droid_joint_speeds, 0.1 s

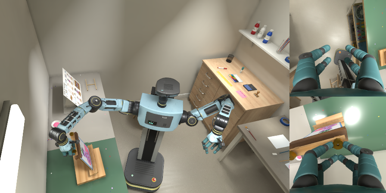R joints -43 123 31 53 125 -100 -30, 460 -532 410, -11 15 -98, 96 27 -6, 20, tips 18 -17 131, 19 19 131, -19 7 127, -19 -5 127. L joints 32 131 4 119 -46 87 -50, 340 335 552, 31 0 -95, 26 -96 9, 36, tips 19 26 131, 19 -26 131, -19 -26 131, -19 26 131. Torso joints 795. Base. Camera 1033 -101 1589, -71 -2 -70, -15 98 12

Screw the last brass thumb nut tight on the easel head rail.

[0.07, 0.02, -0.14, 0.03, 0.08, -0.03, 1.11, 0.96, 0.000, 0.000, 0.000, 0.000, 0.000, 0.000, 0.000, 0.000, 0.000, 0.000, 0.000, 0.000, 0.00, 0.00, 0.00, 0.00, 0.00, 0.00, 0.00, 0.68, 0.000, 0.000, 0.000, 0.000, 0.000, 0.000, 0.000, 0.000, 0.000, 0.000, 0.000, 0.000, 0.000, 0.000, 0.000, 0.00]
